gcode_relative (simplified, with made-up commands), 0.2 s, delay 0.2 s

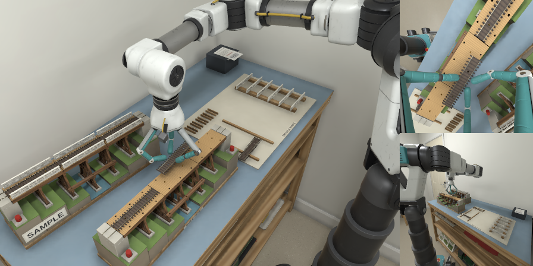R 519 -162 151, 0 0 -100, 79 -61 0, 25, tips 0 -24 167, 13 11 165, -13 11 165. Base. Camera 500 481 817, -7 -75 -66, -100 9 0

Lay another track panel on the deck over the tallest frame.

G91 G1 X1.3 Y3.9 Z-7.3 A0.4 B-0.4 C-0.2 S10.4
